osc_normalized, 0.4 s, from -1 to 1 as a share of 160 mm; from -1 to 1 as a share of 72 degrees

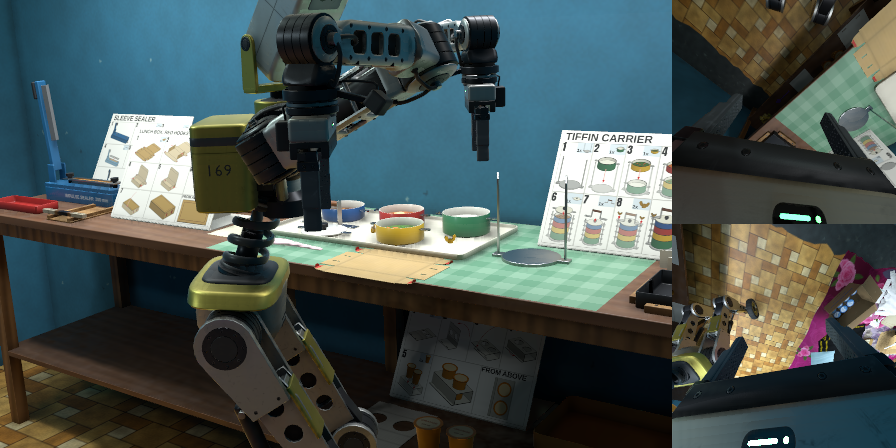R 160 -554 1116, 0 0 -100, 0 -100 0, 110. L 403 -17 1101, 0 0 -100, 0 100 0, 110. Base. Camera 279 -1590 1349, -9 97 -23, 100 8 -5

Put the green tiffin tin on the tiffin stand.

[0.000, 0.000, 0.000, 0.000, 0.000, 0.000, -1.00, -0.010, 0.272, -0.103, 0.001, 0.000, 0.161, 0.04, 0.000, 0.000, 0.000]
